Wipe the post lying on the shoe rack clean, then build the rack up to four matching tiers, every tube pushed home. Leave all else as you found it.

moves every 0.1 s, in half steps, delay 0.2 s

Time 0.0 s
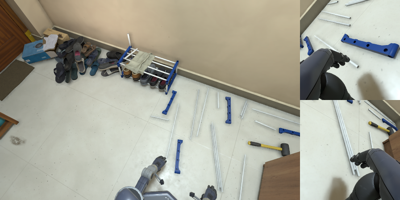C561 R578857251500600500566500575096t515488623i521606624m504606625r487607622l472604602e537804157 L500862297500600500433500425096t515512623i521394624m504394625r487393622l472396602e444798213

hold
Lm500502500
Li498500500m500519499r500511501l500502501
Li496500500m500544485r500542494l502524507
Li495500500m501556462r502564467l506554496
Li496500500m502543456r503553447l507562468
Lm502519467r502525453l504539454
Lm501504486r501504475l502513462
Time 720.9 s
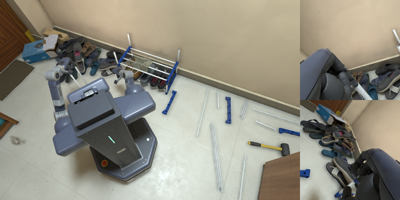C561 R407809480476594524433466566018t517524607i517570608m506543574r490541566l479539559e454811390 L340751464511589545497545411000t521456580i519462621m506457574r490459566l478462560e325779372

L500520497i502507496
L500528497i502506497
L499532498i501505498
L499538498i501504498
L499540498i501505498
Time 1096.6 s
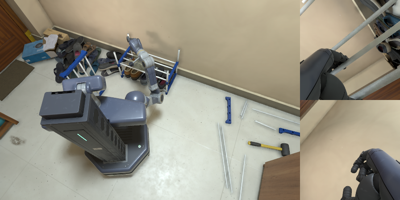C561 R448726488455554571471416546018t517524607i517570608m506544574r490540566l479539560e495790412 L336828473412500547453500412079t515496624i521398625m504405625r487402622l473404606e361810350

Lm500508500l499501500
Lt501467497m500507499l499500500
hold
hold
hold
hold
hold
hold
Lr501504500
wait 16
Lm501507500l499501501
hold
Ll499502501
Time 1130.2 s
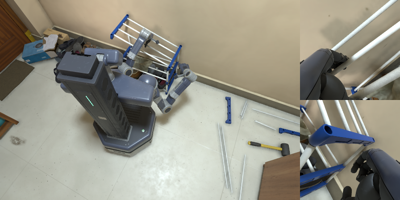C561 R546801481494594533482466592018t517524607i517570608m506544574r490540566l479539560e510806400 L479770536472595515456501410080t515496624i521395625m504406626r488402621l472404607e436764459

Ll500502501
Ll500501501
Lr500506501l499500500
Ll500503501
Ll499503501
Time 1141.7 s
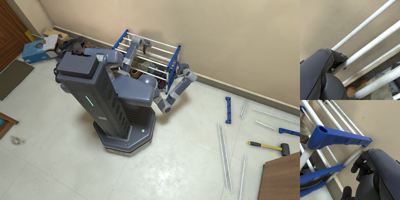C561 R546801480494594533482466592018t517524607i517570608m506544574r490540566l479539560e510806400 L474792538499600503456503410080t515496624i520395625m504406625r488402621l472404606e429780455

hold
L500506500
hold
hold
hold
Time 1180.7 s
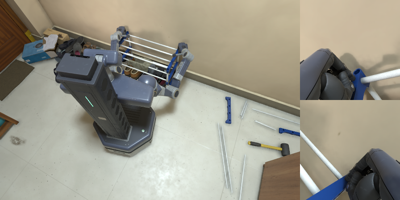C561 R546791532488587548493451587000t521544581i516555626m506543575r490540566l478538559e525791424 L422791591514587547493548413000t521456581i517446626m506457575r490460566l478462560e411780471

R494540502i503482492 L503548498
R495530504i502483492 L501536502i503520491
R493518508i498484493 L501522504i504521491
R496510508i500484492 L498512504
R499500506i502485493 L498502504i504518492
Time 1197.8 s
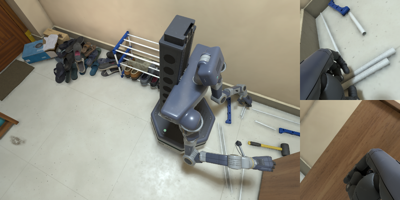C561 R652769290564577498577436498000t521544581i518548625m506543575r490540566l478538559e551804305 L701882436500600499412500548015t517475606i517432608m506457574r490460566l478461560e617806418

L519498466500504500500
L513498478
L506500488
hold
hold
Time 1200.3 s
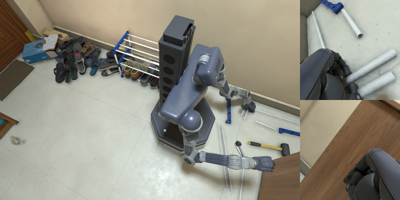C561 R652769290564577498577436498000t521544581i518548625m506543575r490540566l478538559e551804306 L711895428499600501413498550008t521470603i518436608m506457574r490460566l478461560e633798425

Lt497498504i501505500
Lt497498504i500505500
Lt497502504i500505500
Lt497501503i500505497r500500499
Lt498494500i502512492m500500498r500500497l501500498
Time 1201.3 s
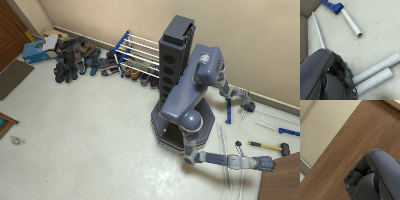C561 R652769290564577498577436498000t521544581i518548625m506543575r490540566l478538559e551804305 L712895428500600500414500550000t519458598i519447605m506457571r490460563l479461557e633798426

Lt499499504i501509497m500500497l500500498
Lt499500504i501507497
Lt499504505i500503499m501500500r500499501l501500500
Lt499510507i499493501m500500504r500499504l500500503
Lt498515508i498487501m500500506r500500504l500500504
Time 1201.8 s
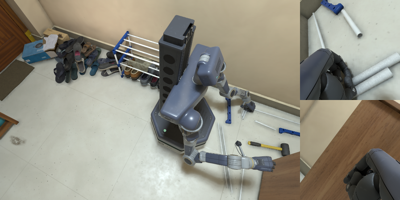C561 R652769290564577498577436498000t521544581i518548625m506543575r490540566l478538559e551804305 L712895428501600500414500550000t519457599i520446607m506457567r490460560l479461554e633798426

Lt498516508i498487501m500499506r500501503l500501503
Lt498517508m500499503r500500502l500500502
Lt498515507m500500502r500500502l500500502
Lt497516507
Lt497513506
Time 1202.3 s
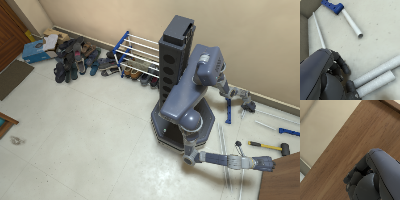C561 R652769290564577498577436498000t521544581i518548625m506543575r490540566l478538559e551804305 L712895428500600501413500550009t519469602i517432608m506456574r491460565l479461558e633798425

Lt497512506
Lt496510505
Lt496510505
hold
Lt497510506
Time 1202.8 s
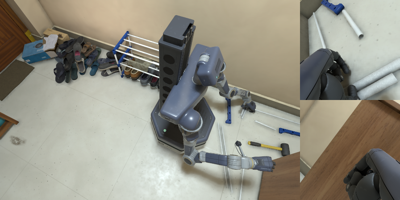C561 R652769290564577498577436498000t521544581i518548625m506543575r490540566l478538559e551804305 L712894428500600501413500550015t518474604i517432608m506457574r491460566l479461560e633798425

hold
L478524501
L474516502
L473502501t497510506
L472484499t499506503
L476462498t502496499i501504498m500500498r499499499l500500499
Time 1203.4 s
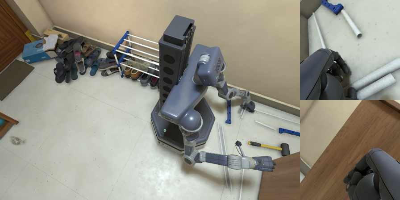C561 R652769290564577498577436498000t521544581i518548625m506543575r490540566l478538559e551804305 L710894428500600501414499550019t515479607i517432608m506457574r491460566l479461560e630800423

L487444500t503488495i501508497m500500497r500500497l501500497e461514472
L494450499t503481493i502513494m500500497r500500497e476506481
L496464501t501498499i499496501m500500502r500500501l500500501e484502492
L497480500m500500502l500500502
Lt500507503i498490504r500500502
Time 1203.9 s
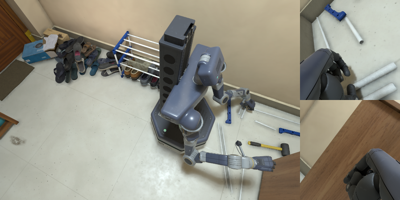C561 R652769290564577498577436498000t521544581i518548625m506543575r490540566l478538559e551804305 L706883428500600500414500551004t517469604i519442604m506457571r490460563l479461557e620804417

Lm500499501r500500501
hold
hold
hold
L504514495500502500500
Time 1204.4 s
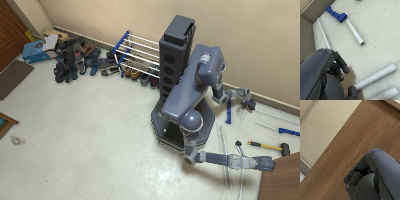C561 R652769290564577498577436498000t521544581i518548625m506543575r490540566l478538559e551804305 L706882428500600500414500551016t517475607i517431608m506456574r490460566l479461559e619804416

L507530490
L508544487502504499500
L508552487502506499500
L507546492
L504530499
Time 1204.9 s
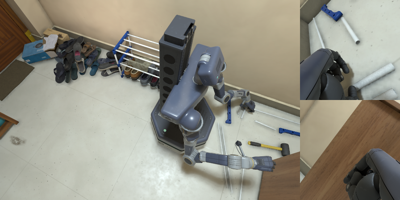C561 R652769290564577498577436498000t521544581i518548625m506543575r490540566l478538559e551804305 L707890426500600500415500553016t517475607i517431608m506456575r490460566l479461559e623803418

L504520505
L503516508
L504510509
L507506510
L506506511
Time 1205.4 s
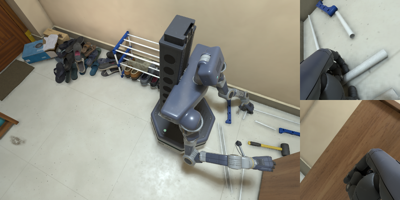C561 R652769290564577498577436498000t521544581i518548625m506543575r490540566l478538559e551804306 L708897426500600500416500554016t517475607i517432607m506456575r490460566l479461559e630799424

L503506510
Lm500501500
Lt499496500i500503501
Li500504501
Lt499495501
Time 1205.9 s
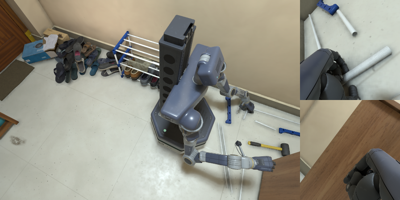C561 R652769290564577498577436498000t521544581i518548625m506543575r490540566l478538559e551804306 L710897428500600500416500554015t519475606i517433607m506457574r490460566l479461559e633797427

Li500499501
hold
Lt499497500m500499500
Lt499499499i500503499
Lt500491496i502511496m500499498r500499498l500500498
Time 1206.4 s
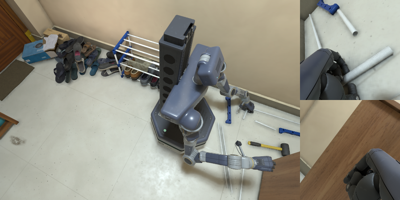C561 R652769290564577498577436498000t521544581i518548625m506543575r490540566l478538559e551804306 L710897428500600500416500554010t518471606i518434607m507457574r490460566l479461559e633797427

Lt501484492i503518492m500500497r500500497
Lt502483492i504517491m500500497l501500497
Lt502484493i503515494m500500497r500500497
Lm500500497r500500497l501499497
Lm500500497
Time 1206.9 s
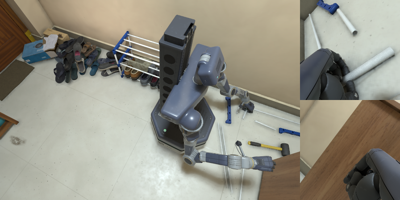C561 R652769290564577498577436498000t521544581i518548625m506543575r490540566l478538559e551804306 L710898428500600500416500554002t518465603i519440604m507456570r490460563l479461557e634797428

Li503515492m500500497r500500497l500500498
Lt502485491m500500497l500500498
hold
Lm500500497r500499498l500499498
L497502500
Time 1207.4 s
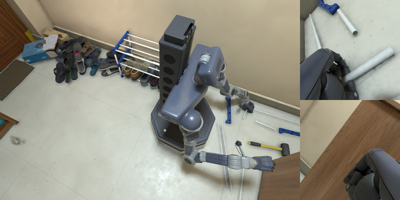C561 R652769290564577498577436498000t521544581i518548625m506543575r490540566l478538559e551804306 L710898428501600500416500554001t518465605i519440606m507456566r491460559l479460554e634797428

L497494500
L496480498m500499499r499499498l500499499
L498458497497500500500
L498440494496498501500
L497428482488494501500
L494420469481492502500r500498499
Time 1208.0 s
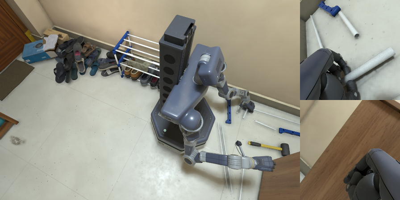C561 R652769290564577498577436498000t521544581i518548625m506543575r490540566l478538559e551804306 L710893428501600500416501554002t519465604i519440606m507455563r490458556l478459551e630800423

L492416456474488502500e466510465
L490412447470486503500
L491410444465486504500
L491410444465486504500
L491412444465484504500
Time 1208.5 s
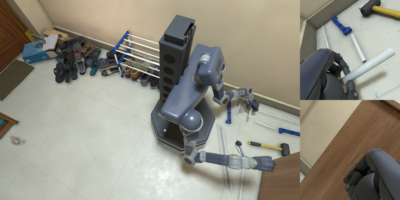C561 R652769290564577498577436498000t521544581i518548625m506543575r490540566l478538559e551804306 L708871418500598482411509545002t519464604i519440606m507455563r490457556l478458551e619804413

L491412444465484504500
L491412444465486504500e474504482
L491412444465486504500e476502481
L491412444465486504500e472502483
L489414446467486503500
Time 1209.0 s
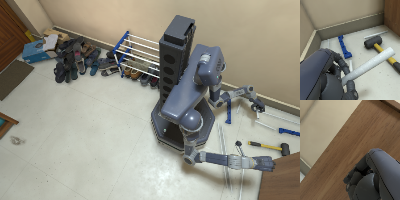C561 R652769290564577498577436498000t521544581i518548625m506543575r490540566l478538559e551804306 L706847402502588452406518528002t519464604i519440606m507455563r490457556l478458551e609806409

L488414444467486503500
L491414444467486503500
L491414444468486504500
L489414443468486504500e474498482
L489414443467486503500e473494478
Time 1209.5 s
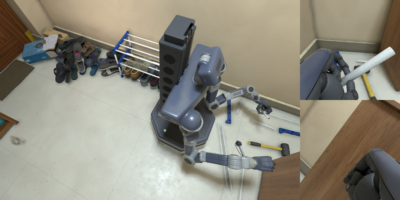C561 R652769290564577498577436498000t521544581i518548625m506543575r490540566l478538559e551804305 L703822385509569428402521508002t519464604i519440606m507455563r490457556l478458551e601807406

L489414443467486503500e472492476
L488414444467484503500e474490472
L489414443467484503500e474486462
L489416443467486503500e475480454
L489414443467486503500e475472447
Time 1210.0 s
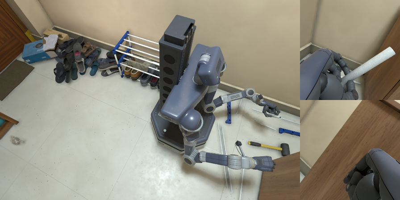C561 R652769290564577498577436498000t521544581i518548625m506543575r490540566l478538559e551804306 L701797369519544412402517488002t519464604i519440606m507455563r490457556l478458551e593805400

L489414443467486503500e471462439
L488416441467486503500
L488420444470486503500
L489426448471486502500
L493442460478490501500
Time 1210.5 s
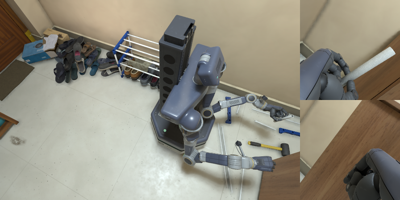C561 R652769290564577498577436498000t521544581i518548625m506543575r490540566l478538559e551804306 L698773353530516406405507470002t519464604i519440606m507455563r490457556l478458551e585796385

L496462475486494501500
L497480490
hold
hold
hold
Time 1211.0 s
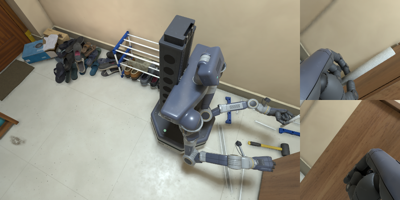C561 R652769290564577498577436498000t521544581i518548625m506543575r490540566l478538559e551804306 L697759343538500407407500462002t519464604i519440606m507455563r490457556l478458551e580786374

B496498500
B487493500
B473486500
B461480500
B453476500
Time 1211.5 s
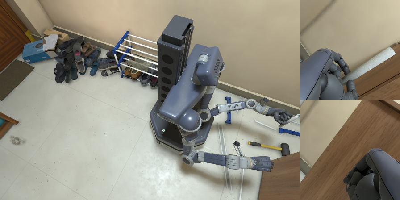C561 R648769290564577498577436498000t521544581i518548625m506543575r490540566l478538559e548804306 L693759343538500407407500462002t519464604i519440606m507455563r490457556l478458551e577786374

B451475500
B453476500
B459479500
B469484500
B483491500
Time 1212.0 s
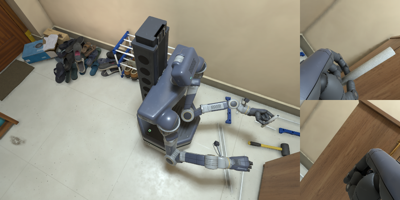C561 R619769290564577498577436498000t521544581i518548625m506543575r490540566l478538559e521804306 L664759344538500407407501462002t519464604i519440606m507455563r490457556l478458551e549786375

B492497500
L503502500 B488498500
B474496500
B460494500
B450492500
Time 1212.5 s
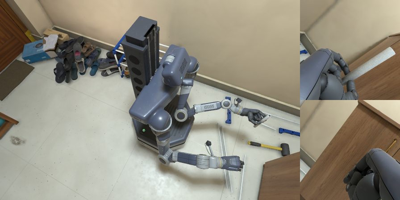C561 R609770291563577498577437498000t521544581i518548625m506543575r490540566l478538559e509804306 L654760344538500407407500462002t519464604i519440606m507455563r490457556l478458551e538786375

B444491500
B443491501
B447492501
B455493500
B467495500
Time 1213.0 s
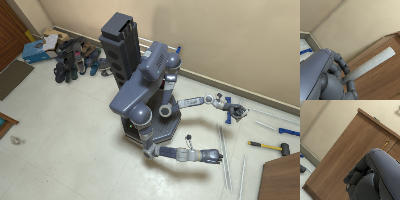C561 R581769301564577498577436498000t521544581i518548625m506543575r490540566l478538559e483804315 L626759354538500407407501462002t519464604i519440606m507455563r490457556l478458551e512786384

B481497500
B493499503
B496500512
B491501527
B484500543
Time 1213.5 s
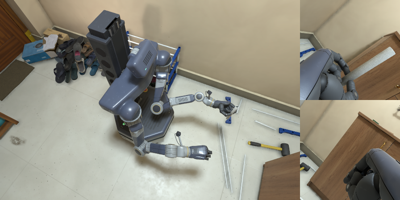C561 R570769306564577499577436498000t521544581i518548625m506543575r490540566l478538559e468804320 L614759359539500408408500461002t519464604i519440606m507455563r490457556l478458551e497786389

B479500555
B477500563
B476500567
B476500567
B477500563
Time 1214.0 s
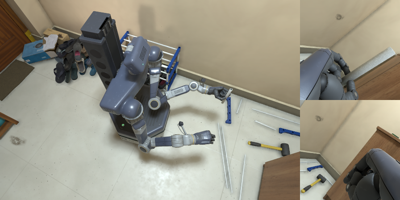C561 R579769332563577511576436513000t521544581i518548625m506543575r490540566l478538559e475804326 L612759393556500417417500444002t519464604i519440606m507455563r490457556l478458551e491786399

B480500555
B484500543
B490500528
B496501513
B497502510
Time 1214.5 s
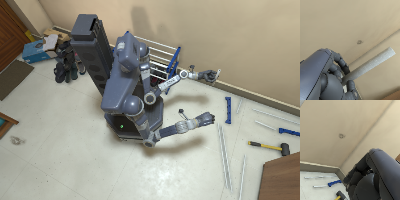C561 R582769361559577524571436528000t521544581i518548625m506543575r490540566l478538559e482804335 L601759428571500430430500429002t519464604i519440606m507455563r490457556l478458551e482786409

B494503520
B488505536
B483508550
B480509560
B479510566
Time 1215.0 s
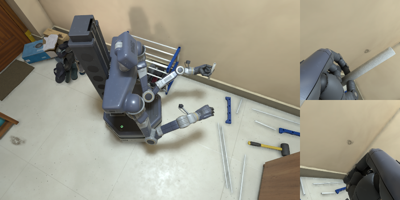C561 R582769376557577529569436535000t521544581i518548625m506543575r490540566l478538559e485804340 L596759444578500437437500422002t519464604i519440606m507455563r490457556l478458551e479786414

B478510568
B479509566
B481508560
B484507549
B488506535
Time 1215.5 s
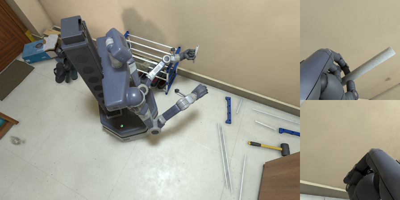C561 R575769417548577542558436551000t521544581i518548625m506543575r490540566l478538559e491804357 L572759486591500458458500409002t519464604i519440606m507455563r490457556l478458551e466786428

B494503520
B498502510
B497504514
B493508528
B490512544
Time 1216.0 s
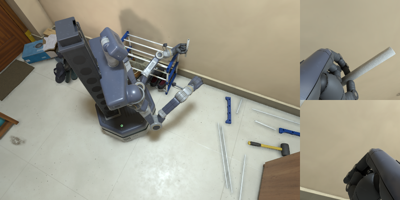C561 R570769432543577547553436556000t521544581i518548625m506543575r490540566l478538559e492804366 L560759501595500467467500405002t519464604i519440606m507455563r490457556l478458551e459786433

B487515556
B485518564
B484519568
B484518567
B485516563
